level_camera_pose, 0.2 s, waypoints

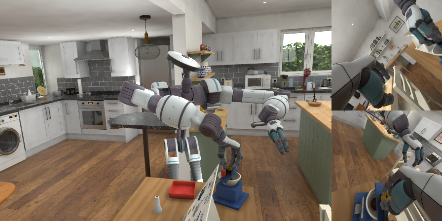R 282 512 1080, 0 100 -1, 93 0 38, 20, tips 23 37 153, 34 79 155, 8 77 154. L 552 460 1112, 18 82 -55, 28 49 83, 45, tips 21 -25 153, 33 -91 154, 9 -90 154. Base. Camera 691, -1 20 98, 100 5 0
R570628520500600499593500538020t500500500i500500500m500500500 L638615528518582445528549583045t500500500i500500500m500500500 B500500500

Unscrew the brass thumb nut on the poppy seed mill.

R571628520500600499566501575003t501531489i498482494m500488494 L638615528518582445528549583046t500500499i500500499
